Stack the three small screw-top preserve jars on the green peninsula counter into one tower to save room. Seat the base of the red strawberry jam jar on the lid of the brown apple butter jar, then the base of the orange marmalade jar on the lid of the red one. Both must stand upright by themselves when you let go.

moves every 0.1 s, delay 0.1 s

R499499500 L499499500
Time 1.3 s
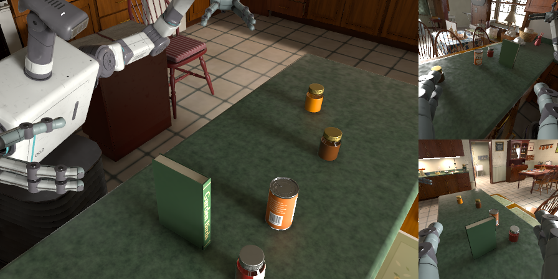C538 R442589358588522542543500410126t500425646i512574647m488574647e343657331 L513603527507530405401494491126t500575645i512426647m488426647e443650608

R498498500
R498495501 L499500500
R497492501e499493501 Le498496500
R497489501500500499500e498491502 Le496493501
R496486501e497488503 Le494491501
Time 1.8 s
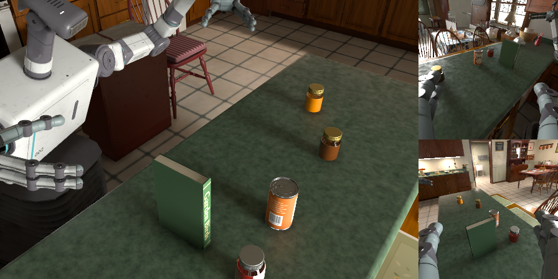C538 R442587358588521542543501410126t500425646i512574647m488574647e343656331 L514604527506530405401494491126t500575645i512426647m488426647e443651608

R498487501e497486503 Le494492500
R499484500e496481503 L500501500e493489500
R499482500e495479504 Le491488500
R498481500e495478504 Le491487500
R498479501e494476504 Le490485500
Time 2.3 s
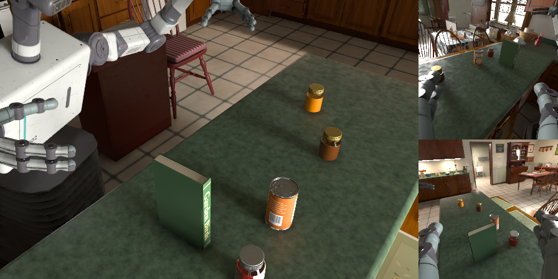C538 R441579359588521543543500410126t500425646i512574647m488574647e341648333 L513604527506530405401494491126t500575645i512426647m488426647e439647608

R499480500e494476504 Le490485500
R500477500e494473504 Le490484500
R499477500e495473504 Le490484500
R499476500e495472504 Le490483500
R499477500e495473504 Le490483500
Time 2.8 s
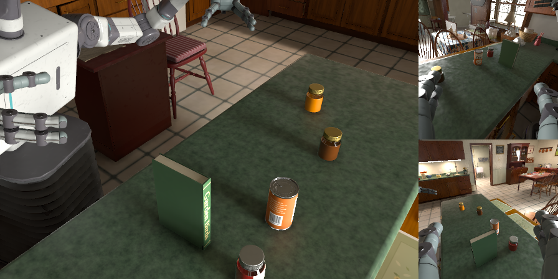C538 R441567359588521543543500410126t500425646i512574647m488574647e338635335 L513604527506530405401494491126t500575645i512426647m488426647e434640608

R500477500e495473504 Le491483499
R500478500e495474504 L498499500e491483499
R500478500e495474504 Le491482499
R499480500e496476504 Le491482499
R499481500e496478504 L499499501e493483499
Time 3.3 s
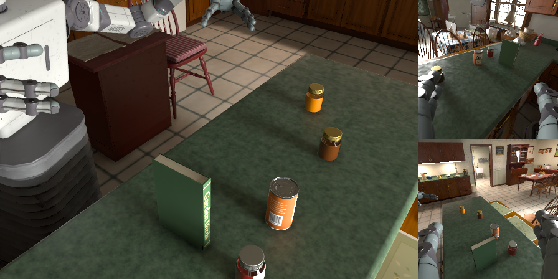C538 R441556359588521542543500410126t500425646i512574647m488574647e335621337 L513604527506530405401494491126t500575645i512426647m488426647e428632607

R500482500e497479503 Le494485499
R500485500e498481502 Le495487499
R500488500e499485502 L499498500e497489499
R499488499e499487501 Le498491499
R499490499e499488501 Le498493499
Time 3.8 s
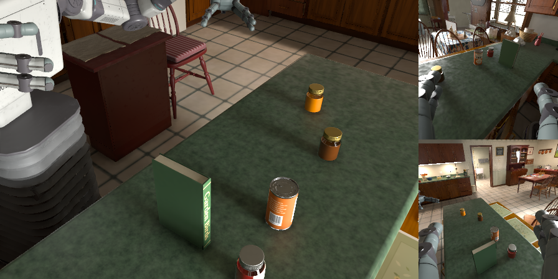C538 R442549359588521543543500410126t500425646i512574647m488574647e333611339 L513604527506530405401494491126t500575645i512426647m488426647e425625607

R499493500e500491501 L498497501
hold
R499498501500500500500
L499499500
R499497500
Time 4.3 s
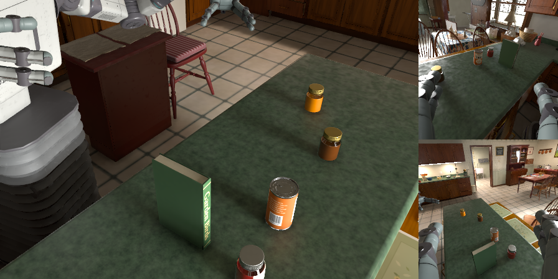C538 R442547358588521543543500410126t500425646i512574647m488574647e332608339 L513604527507530405401494491126t500575645i512426647m488426647e423623607

hold
hold
R500503500500500501500t500504500i500496500m500496500
R504509500499500501500t500510500i500490500m500490500
R511520498499500502500t500512500i500489500m500489500
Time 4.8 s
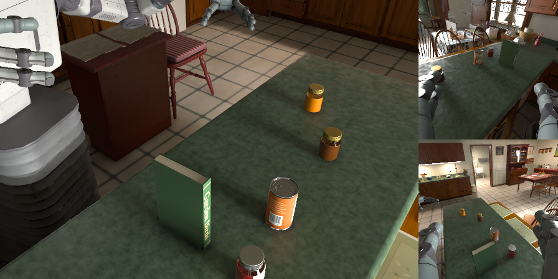C538 R443548358588522542543501410126t500427646i512571647m488571647e332608339 L513604527507530405401494491126t500575645i512426647m488426647e424623607

R517529496498500503500t500510500i500489500m500489500
R522537493498500504500t500508499i500489499m500489499
R526543491497500505500t500506500i500496500m500496500
R527546488497500505500t500506500i500496500m500496500
R527546486497500505500t500498500i500497500m500497500
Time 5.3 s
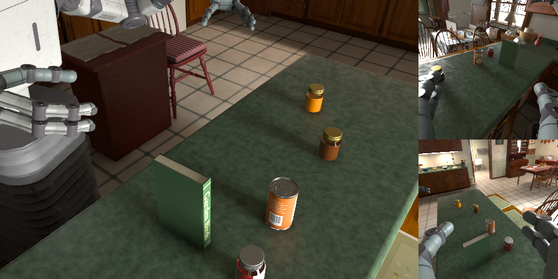C538 R454567355586529542544500410097t500442646i512557647m488557647e334612341 L513604527507530405401494491126t500575645i512426647m488426647e424623607

R527545485498500505500t500509502i500487501m500487501
R527544486497500505500t500500499i500498500m500498500
R528544487497500505500t500506500i500496500m500496500
R528545488497500505500t500499499i500504499m500504499
R528546490497500506500
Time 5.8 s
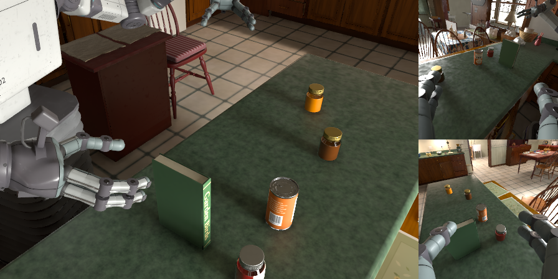C538 R469591347583539541544500410087t500446646i512550647m488550647e342617343 L513604527507530405401494491126t500575645i512426647m488426647e424623607

R527546493497500506500
R527547496497500505500i500502500m500502500
R527547498497500505500
R526547501497500505500
R526548503497500505500
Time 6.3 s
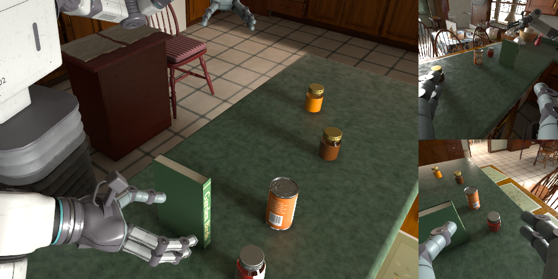C538 R484617344578549539545500411091t500446646i512553647m488553647e353622346 L513604527507530405401494491126t500575645i512426647m488426647e423623607

R525548505497500505500
R526549507497500505500
R524545509497500505500
R522541509497500504500
R517534508498500504500
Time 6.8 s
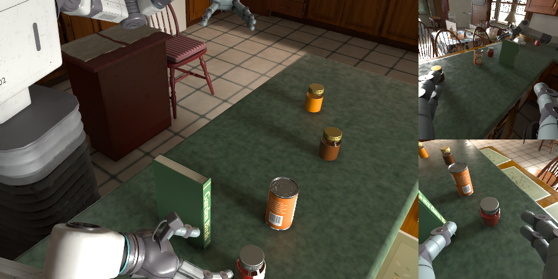C538 R497642347573558537546500411091t500446646i512554647m488554647e365626352 L513604527507530405401494491126t500575645i512426647m488426647e423623607

R513528507498501503500
R508517504499501502500
R505510503
hold
hold
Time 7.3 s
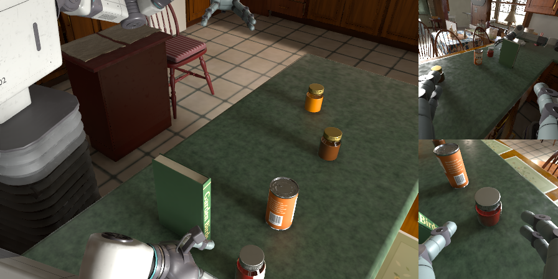C538 R503654350570561536545500411091t500446646i512554647m488554647e372627357 L513604527507530405401494491126t500575645i512426647m488426647e423623607

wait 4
R498498500
R498497500
hold
hold
R498498500
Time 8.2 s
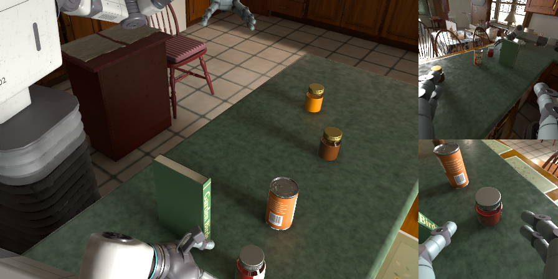C538 R503653350570561536545500411091t500446646i512554647m488554647e372628357 L513604527507530405401494491126t500575645i512426647m488426647e423623607

hold
R500500501
R504504503
R511510506
R519516510
R523520513
R524521514499500500500
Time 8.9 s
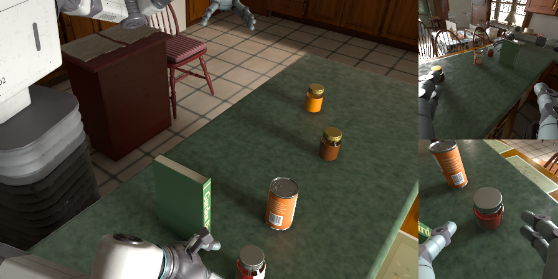C538 R507657352570561536545500411091t500446646i512554647m488554647e376628360 L513604527507530405401494491126t500575645i512426647m488426647e423623607

R519516511
R513511508
R506505504
hold
hold
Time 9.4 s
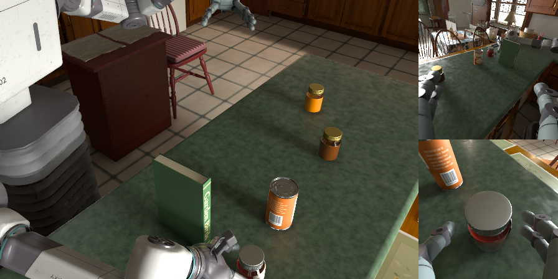C538 R517666357570562536546500411091t500446646i512554647m488554647e386627367 L513604527507530405401494491126t500575645i512426647m488426647e423623607

hold
hold
Rt500506500i500495500m500495500
Rt500512500i500489500m500489500
Rt500512500i500488500m500488500
Ri500488500m500488500
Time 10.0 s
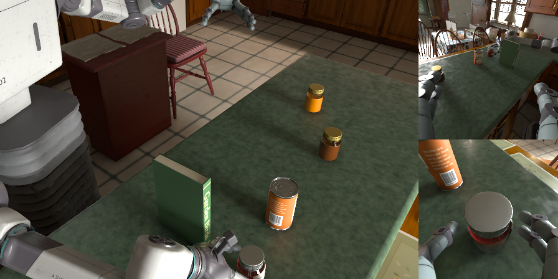C538 R517666357570562536545500411077t500453646i512547647m488547647e386627367 L513604527507530405401494491126t500575645i512426647m488426647e423623607

Rt500504500i500488500m500488500
Rt500503500i500488500m500488500
Rt500504500i500488500m500488500
Rt500509500i500489500m500501500
Rt500504500i500495500
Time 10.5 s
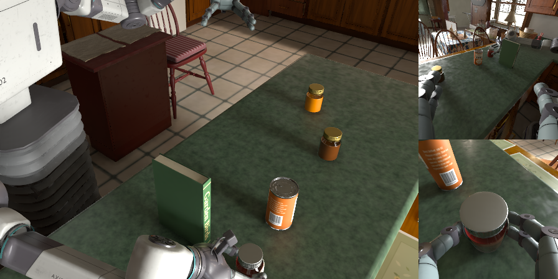C538 R517666357570562536545500411055t500459646i512531647m488532647e386627367 L513604527507530405401494491126t500575645i512426647m488426647e423623607

Rt500511498i500493498m500492498
Rt500522495i500483495m500480496
Rt500533489i500474491m500472492
R498496500m500475493
R498492499t500534489i500472491m500474493
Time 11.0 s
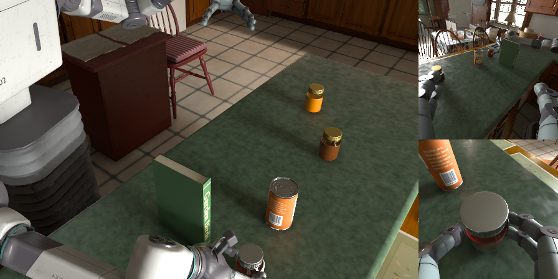C538 R517666357570562536545500411051t500463645i512530647m488531646e386627367 L513604527507530405401494491126t500575645i512426647m488426647e423623607

R499485499m500474492
R499474500t500533489
R498463500
R497453499500502500500
R498447501e501486493
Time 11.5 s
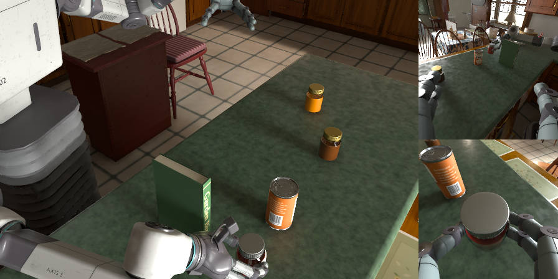C538 R517655357570562535545500411050t500463645i512530647m488531646e385625364 L513604527507530405401494491126t500575645i512426647m488426647e423623607

R498441502501503500500
R498441504501503500500
R498438505500503499500
R497440509500503499500
R496442516500503500500
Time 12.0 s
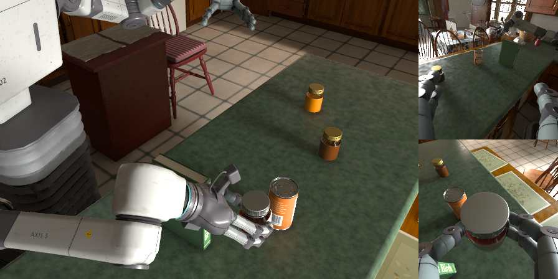C538 R517626359572561532540500409050t500463645i512530647m488531646e385616359 L513604527507530405401494491126t500575645i512426647m488426647e423623607

R496447523500503500500
R495453531500503500500
R494467539500503500500
R493476548500503500500
R493488555501503500500e506504507
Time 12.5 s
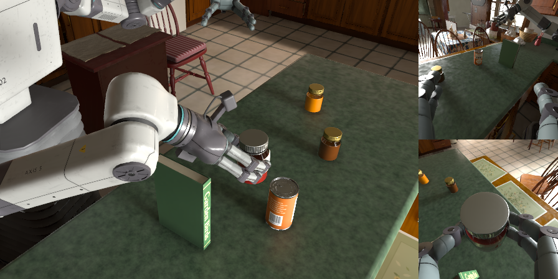C538 R515604374574562527535500406050t500463645i512530647m488531646e386608356 L513604527507530405401494491126t500575645i512426647m488426647e423623607

R492497556501503500500
R492505558500502500500
R492510556500503500500
R493513555
R493516554500503500500
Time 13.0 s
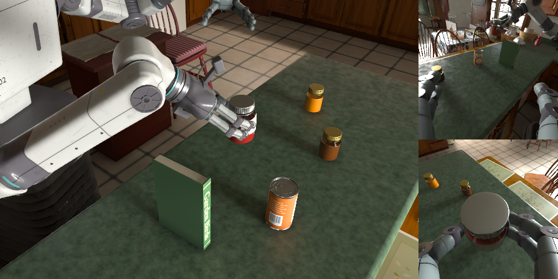C538 R512606403575562523529500404050t500463645i512530647m488531646e388610359 L513604527507530405401494491126t500575645i512426647m488426647e423623607

R492519554500503500500
R492520553500503500500e512513518
R492523551501503500500
R493524550501503500500
R493527550500503499500
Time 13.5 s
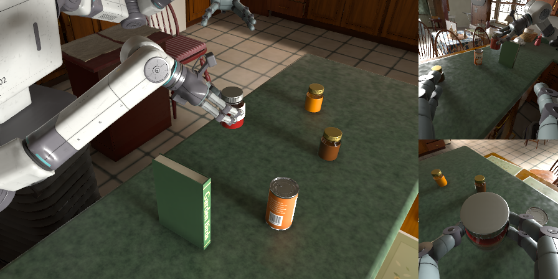C538 R510617431576562519524500403050t500463645i512530647m488531646e394616367 L513604527507530405401494491126t500575645i512426647m488426647e423623607

R493529547500503500500
R493533545500503500500
R494537541500503500500
R494542535500503500500
R496544526500503500500e500522522
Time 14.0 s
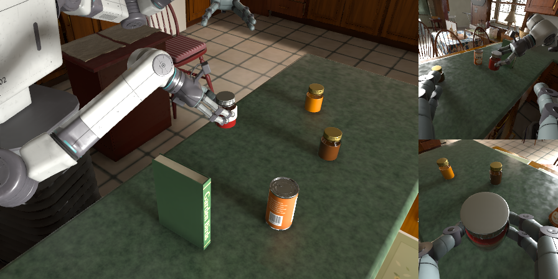C538 R508636454577562515519500402050t500463645i512530647m488531646e399623378 L513604527507530405401494491126t500575645i512426647m488426647e423623607

R496542517500503500500
R497537509
R497526504500501499500
R498516501
R498509500500501500500
